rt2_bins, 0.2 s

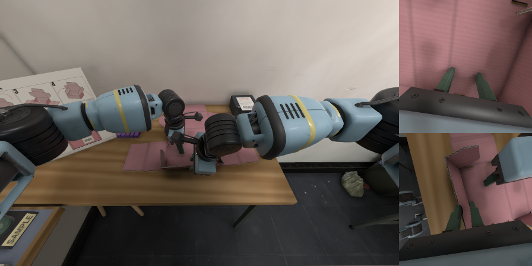R 457 16 63, 24 32 -92, 97 0 25, 20. L 574 69 15, 0 -7 -100, -100 -1 0, 49. Base. Head -1 46. Camera 217 -1 456, 70 -1 -72, -1 -100 0

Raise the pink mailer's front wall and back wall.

0 128 148 127 140 143 133 254 128 128 128 128 128 128 140 128 128 128 128 128
